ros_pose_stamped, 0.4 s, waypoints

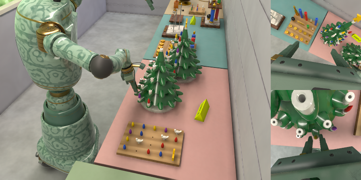R 466 -184 97, 31 -1 -95, -5 -100 -1, 23. L 599 278 404, 50 -4 -87, -6 -100 1, 110. Base. Camera 399 -1304 901, 5 81 -59, 100 -6 -1
right_pose: {position: {x: 0.4662, y: -0.1843, z: 0.0974}, orientation: {x: 0.987, y: -0.025, z: 0.159, w: 0.000}}
right_gripper: {position: 0.0231}
left_pose: {position: {x: 0.5990, y: 0.2784, z: 0.4038}, orientation: {x: 0.966, y: -0.028, z: 0.258, w: 0.012}}
left_gripper: {position: 0.1100}
base: {forward: 0.0000, left: 0.0000, turn_left: 0.000}

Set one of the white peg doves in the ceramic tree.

right_pose: {position: {x: 0.4369, y: -0.2010, z: 0.1147}, orientation: {x: 0.986, y: -0.039, z: 0.159, w: 0.002}}
left_pose: {position: {x: 0.5989, y: 0.2783, z: 0.4039}, orientation: {x: 0.966, y: -0.028, z: 0.258, w: 0.012}}
